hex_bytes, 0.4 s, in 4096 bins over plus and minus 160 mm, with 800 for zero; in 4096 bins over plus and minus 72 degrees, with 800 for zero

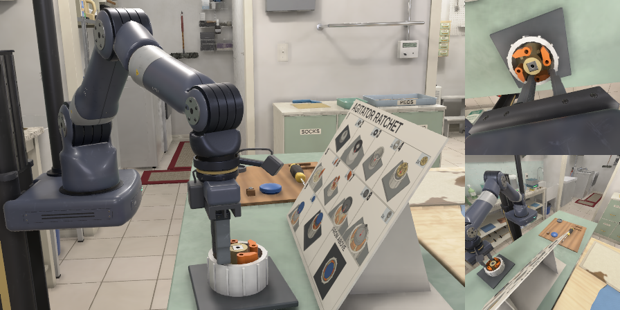R -27 314 679, 1 100 0, 20 0 -98, 31. Base. Camera 1269, -1 23 97, 100 3 0

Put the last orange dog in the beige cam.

80180C7E1800800800940800800800
